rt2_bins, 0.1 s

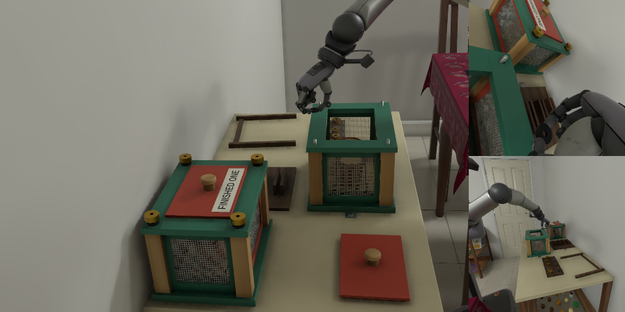R 589 -110 183, 0 -1 -100, 96 28 0, 9, tips 15 24 91, 15 53 92, 6 37 56, -9 35 50. Base. Camera 826 1042 661, -3 -90 -44, -99 8 -9

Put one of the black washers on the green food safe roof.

0 132 146 127 128 128 120 237 128 128 128 128 128 128 128 128 128 128 128 128 128 128 128
